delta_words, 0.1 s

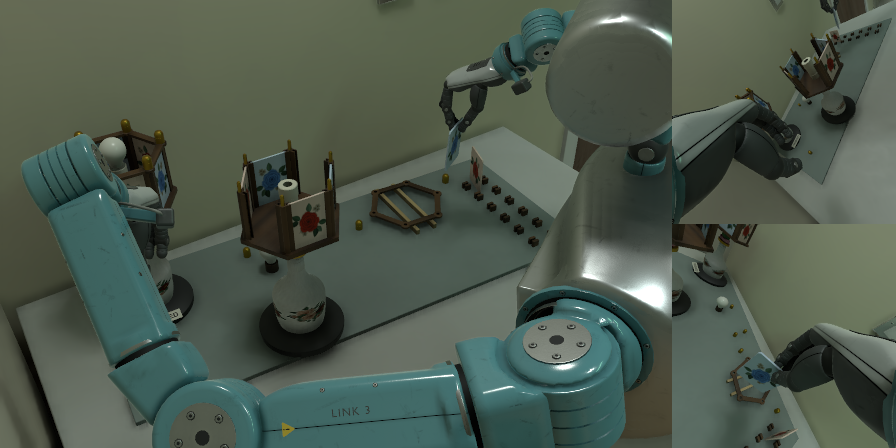R 192 665 1166, -11 99 6, -88 -13 46, 0, tips 15 40 124, 23 53 125, 6 53 125. L -257 573 693, 0 100 0, -2 0 -100, 34, tips 15 -22 124, 24 -71 125, 7 -71 125. Base. Camera 927, -3 60 80, 100 5 0

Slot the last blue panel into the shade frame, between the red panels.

R left 30 up 31 near 30 ccw 10 open 1t501510497i499495498m500495497 L right 0 tipaway 0 close 1t500500500i500501500m500500500 B500500500
